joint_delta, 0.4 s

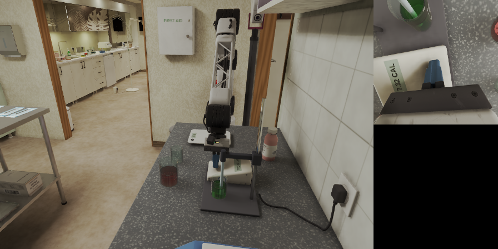R joints 2 7 33 89 1 26 -1, 913 -25 63, 43 -1 -90, -2 -100 0, 0. Camera 1686 -11 553, -91 -15 -39, -16 99 -1

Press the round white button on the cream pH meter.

R504489491501503521494540
